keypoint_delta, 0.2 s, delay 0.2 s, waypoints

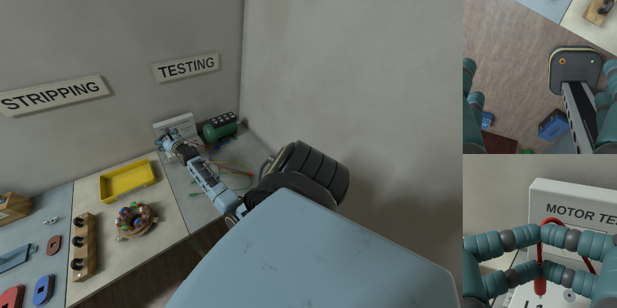R -315 503 542, -68 20 71, 71 -9 70, 0, tips 19 -5 108, 19 7 108, -19 7 107, -19 -7 107. L -521 372 -106, 0 100 0, 55 0 84, 112, tips 19 66 131, 19 -66 131, -19 -66 131, -19 66 131. Base. Head -57 49. Camera 663, 0 76 65, 100 0 0

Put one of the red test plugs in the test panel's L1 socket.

R495531515487452493485456495t500508494i500488490m500490491r500510491 L501499501499501499499500499 B500500500
